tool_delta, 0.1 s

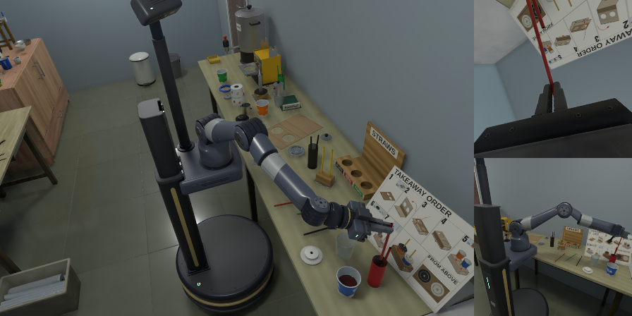R 359 833 634, 94 33 -9, 12 -6 99, 7. Base. Camera 1938, -7 63 77, 99 11 0

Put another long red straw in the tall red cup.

R524497508500500500501 B500500500
